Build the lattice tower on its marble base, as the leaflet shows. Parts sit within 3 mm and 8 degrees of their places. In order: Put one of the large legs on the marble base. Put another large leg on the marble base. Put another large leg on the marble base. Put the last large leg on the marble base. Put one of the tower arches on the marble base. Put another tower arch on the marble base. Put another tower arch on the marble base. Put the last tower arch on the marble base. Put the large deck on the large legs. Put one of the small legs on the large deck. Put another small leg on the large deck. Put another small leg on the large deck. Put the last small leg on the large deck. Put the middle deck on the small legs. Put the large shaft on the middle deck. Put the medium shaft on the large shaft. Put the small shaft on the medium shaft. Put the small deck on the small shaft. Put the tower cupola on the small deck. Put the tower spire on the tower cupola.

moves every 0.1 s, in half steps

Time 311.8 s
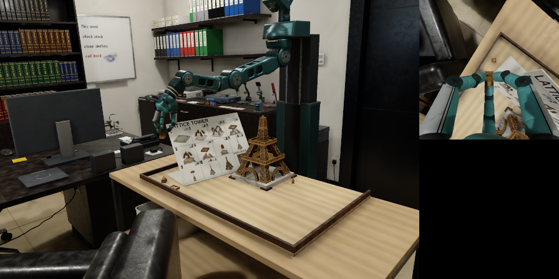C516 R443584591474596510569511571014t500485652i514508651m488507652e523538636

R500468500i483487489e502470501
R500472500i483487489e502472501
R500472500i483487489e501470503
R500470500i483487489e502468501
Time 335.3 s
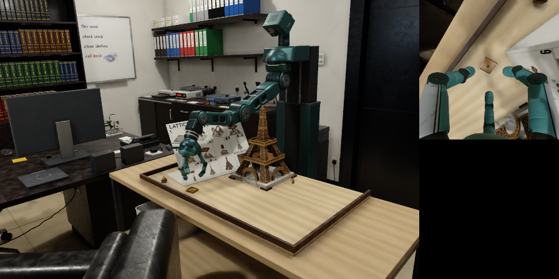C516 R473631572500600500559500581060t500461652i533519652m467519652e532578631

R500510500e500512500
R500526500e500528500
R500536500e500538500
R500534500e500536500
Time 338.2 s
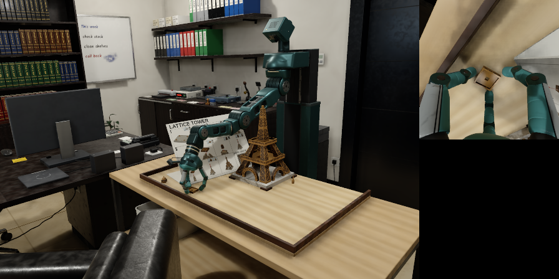C516 R473648573500600500559500581055t500465652i532518652m469518652e532586631

R501504498t500504500i496497500m503498500
Rt500504501m503498501
Rt500504501i495497500m503498501
Rt500505500m504498500
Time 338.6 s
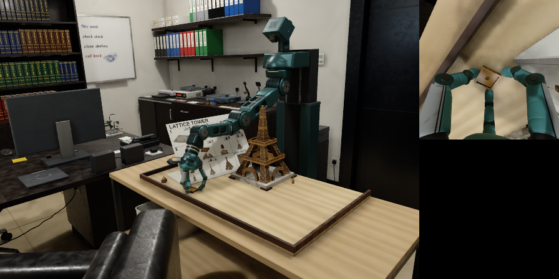C516 R473648573500600500559500581049t500469653i530517653m472516653e532586631

Rt500506500m505497500
Rt500506500i495497500
Rt500506500m505497500
Rt500502499i497498499m503498499
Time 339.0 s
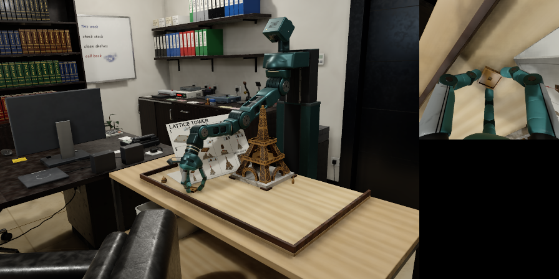C516 R473647573500600500559500581042t500475653i529517653m475515653e532586631

Rt500504498i492496497m507496497
Rt500506497i488493495m511494495
Rt500507497
R501502498
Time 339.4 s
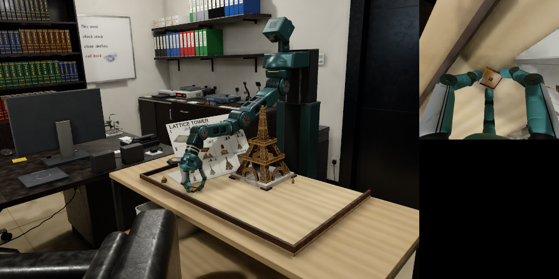C516 R473648572500600500559500581039t500477652i528516652m476514652e532586631

R501496498t500505498i490494497m509495497
R501488498m510495497
R500480500i489494496m510495496
R500478500m510495496
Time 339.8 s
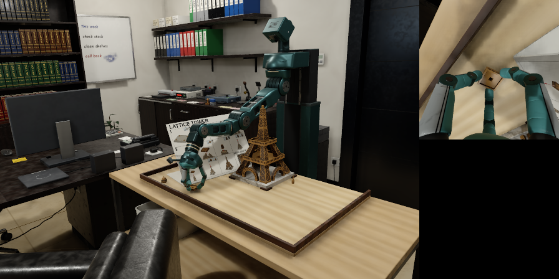C516 R473645572500600500559500581039t500477651i528516652m476514652e532587631

R500476500t500504499m511495496
R500478500m510496496
R500484500i489495497m510496497
R500490500i489495497m510496496
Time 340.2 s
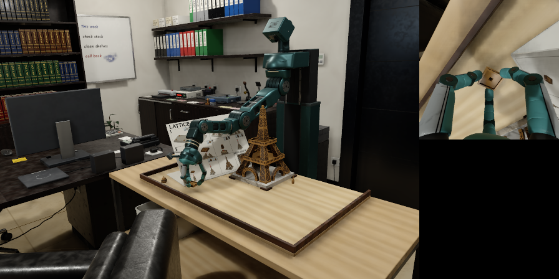C516 R473641572500600500559500581039t500477652i528516652m476514652e532587631

Ri489495497m511496496
Ri489495497m511496496
Ri489495496m511496496
Ri489495496m511496496
R500498500i488496496m511496496
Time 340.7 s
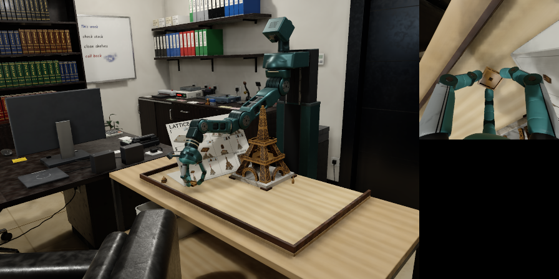C516 R473641572500600500559500581039t500477652i528516652m476514652e532587631

R500490500i489496497m511497496e500492500
R500480500i489496497m511497496e500482500
R500470500i489496497m511497496e500472500
R500464500i488496496m511497496e500466500
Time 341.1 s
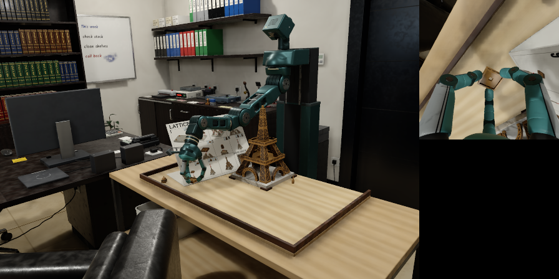C516 R473636572500600500559500581039t500477652i528516652m476514652e532583631

R500456500i488496496m511497496e500464500
R502454501i488496496m511497496e500464500
R500460500i488496496m511497496e500462500
R500464500i488496496m511497496e500462500
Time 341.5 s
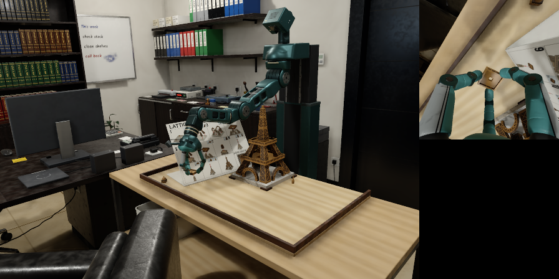C516 R473626572500600500559500581039t500477652i527516652m476514652e532575631

R500464500i488496496m511497496e500464500
R500464500i489497496m512497496e502464501
R499462502t500503499i489497497m512497496e500462500
R499462502i489497497m512497496e500462500
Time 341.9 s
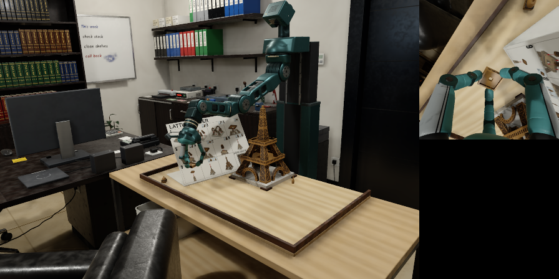C516 R473618572500600500559500581039t500477652i528516652m476514652e532567631

R500462500i488497497m512497496e500462500
R500464500i488496497m512497496e503462499
R500464500i488496497m512497496e503462499
R500464500i488497497m512497496e502462501
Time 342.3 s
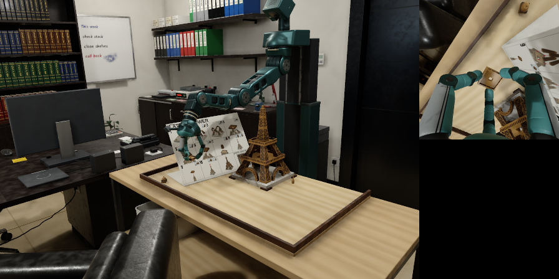C516 R473610572500600500559500581039t500476652i528516652m476514652e532559631

R500462500i488497496m512497496e500462500
R500462500i488497496m512497496e500462500
R500462500i488497496m512497496e502462501
R500460500i488497497m512498496e502462501
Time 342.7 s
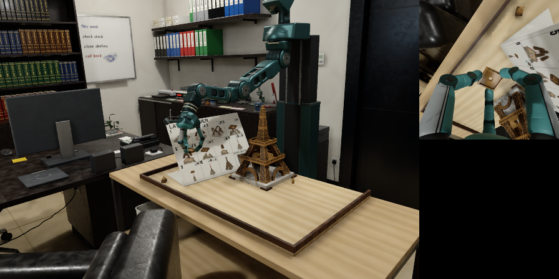C516 R473602572500600500559500581039t500476652i527516652m476514652e532550631

R500462500i488497497m512498496e502462501
R502462501i488497497m512498496e501462498
R500460500t500503499i487497496m512497496e501460498
R500462500i487497496m512498496e501462498
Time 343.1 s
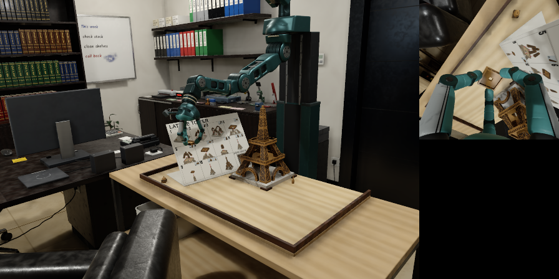C516 R473593572500600500559500581039t500476652i528516652m476514652e532542631

R500462500i487497496m512498496e500462500
R500462500i488497496m512498496e500462500
R500462500i488497496m512498496e500462500
R500462500i488498496m512498496e500462500
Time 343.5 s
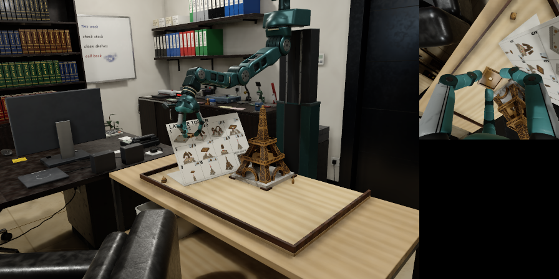C516 R473585572500600500559500581039t500476652i527516652m476514652e532534631

R500466500i488498496m512498496e502462501
R500474500t500502499i488498496m512498496e502464501
R502486501i488498496m512498496e502478501
Ri488498497m512498496
